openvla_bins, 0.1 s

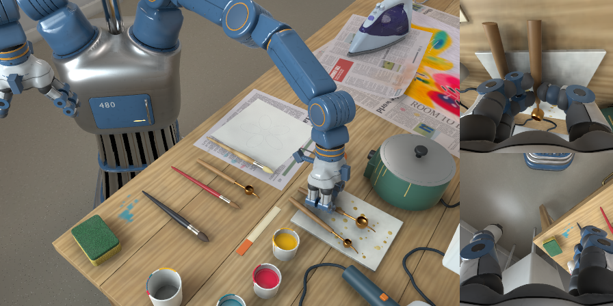R -392 -94 811, 0 69 72, 99 -9 8, 115, tips 0 -72 116, 15 70 117, -15 70 117. L 219 107 897, 8 88 47, 64 -41 65, 2, tips 0 13 105, 15 -12 109, -15 -13 110. Camera 747, 0 -70 -72

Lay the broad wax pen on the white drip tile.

128 128 128 128 128 128 255 128 128 128 128 128 128 128 128 128 128 128 128 128 128 128 14 128 128 128 128 127 128 128 126 128
